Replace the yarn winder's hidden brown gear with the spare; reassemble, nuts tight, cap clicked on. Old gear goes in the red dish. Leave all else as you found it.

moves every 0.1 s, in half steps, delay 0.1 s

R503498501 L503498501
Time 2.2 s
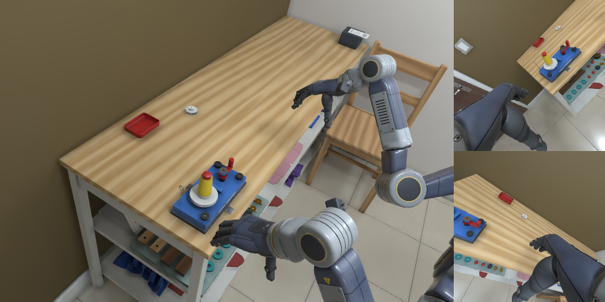C542 R585649460500600500429500570096t515488623i521606624m504606625r487607622l472604602e630649393 L532657342500600500572500430096t515512623i521394624m504394625r487393622l472396602e580657274

R503496501 L503494501
R504486500e500488500 L504486500e500488500
R504474498e500476500 L504474498e502476499
R504464498e500466500 L504464498e500466500
R504456498e498460501 L503456501e496460502
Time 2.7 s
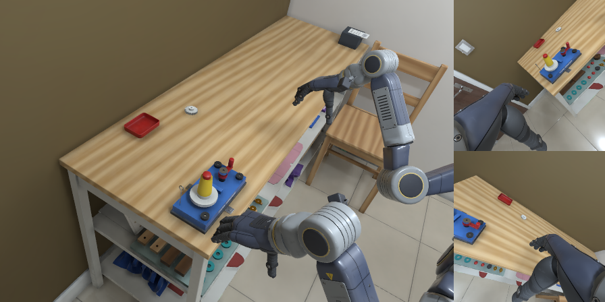C542 R585643459500600500429500570096t515488623i521606624m504606625r487607622l472604602e630644393 L532651342500600500572500430096t515512623i521394624m504394625r487393622l472396602e580652274

R503452501e499456503 L503452501e494458502
R503456501e499458503 L502454499e496458502
R503462501e500462500 L502460499e500462500
R504462500e500464500 L504462500e501464502
R504460498e500462500 L504460500e501462502
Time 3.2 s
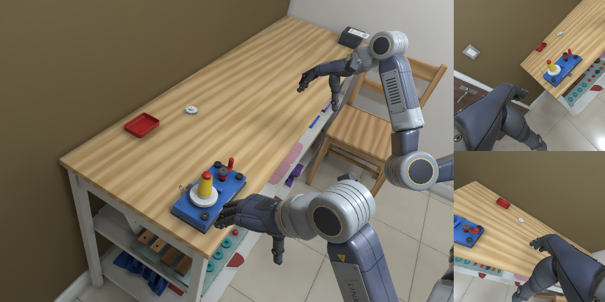C542 R585631460500600500429500570096t515488623i521606624m504606625r487607622l472604602e630633393 L532640343500600500572500430096t515512623i521394624m504394625r487393622l472396602e579640274

R502460499e500460500 L502458499e500460500
R503460501e500460500 L502458499e498460501
R504462500e500462500 L504460500e498462501
R504464500e500464500 L504462500e501466502
R504460500e501462502 L503460501e501462502
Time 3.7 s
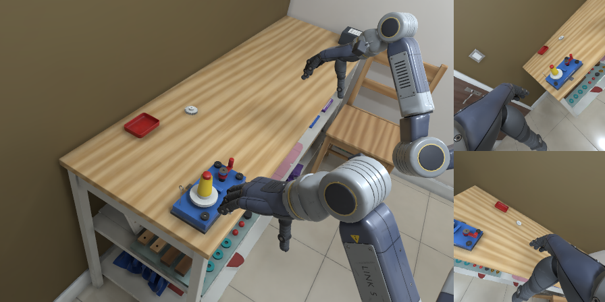C542 R585621460500600500428500570096t515488623i521606624m504606625r487607622l472604602e630622393 L532629342500600500572500430096t515512623i521394624m504394625r487393622l472396602e579629274

R503456501e501458502 L503456501e500458500
R503454501e500456500 L504454500e498456501
R504456498e500458500 L504456498e498458501
R504460498e500460500 L502458499e498462501
R504464498e500464500 L503462501e500464500
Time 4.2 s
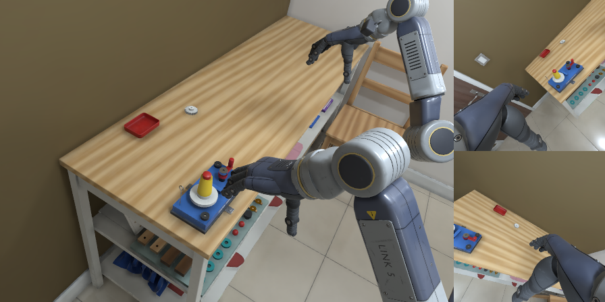C542 R585609459500600500429500570096t515488623i521606624m504606625r487607622l472604602e630610393 L532617342500600500572500430096t515512623i521394624m504394625r487393622l472396602e579617274

R503470501e502468499 L504470500e504470500
R503482501e502478499 L504482500e504480500
hold
hold
hold
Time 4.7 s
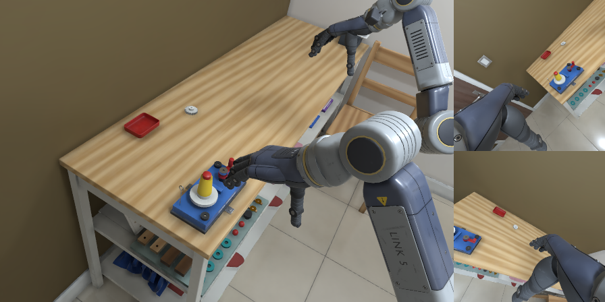C542 R585605459500600500428500570096t515488623i521606624m504606625r487607622l472604602e630606393 L532613343500600500572500430096t515512623i521394624m504394625r487393622l472396602e580613274

R504496500
hold
B501501501
B506505504
L502498499 B515511511
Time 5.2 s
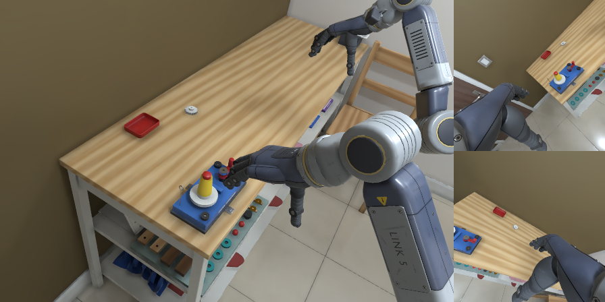C542 R584604459500600500428500570096t515488623i521606624m504606625r487607622l472604602e629605393 L532612342500600500572500431096t515512623i521394624m504394625r487393622l472396602e579613274

B525518518
B534524523
B540529528
B545534532
B549537535
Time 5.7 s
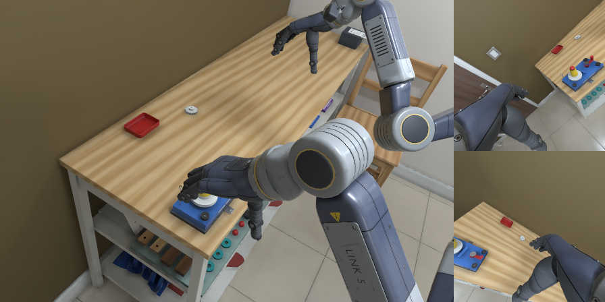C542 R549605453500600500422500562096t515488623i521606624m504606625r487607622l472604602e601605391 L508613331500600500578500438096t515512623i521394624m504394625r487393622l472396602e563613267

B551538536
B550538536
B548536535
B545534533
B541530529
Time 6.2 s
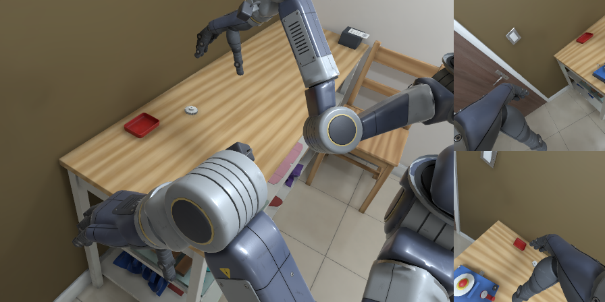C542 R502605436501600500414500551096t515488623i521606624m504606625r487607622l472604602e562605382 L478613310501600500586500449096t515512623i521394624m504394625r487393622l472396602e541613255

B534525524
B526519519
B518513513
B509506506
hold
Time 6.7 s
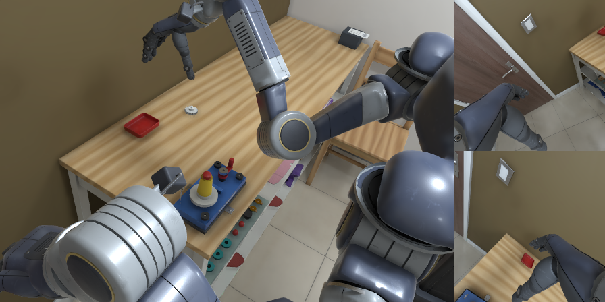C542 R480605427501600500411500545096t515488623i521606624m504606625r487607622l472604602e544605377 L465613299501600500589500455096t515512623i521394624m504394625r487393622l472396602e531613248

hold
hold
hold
hold
hold
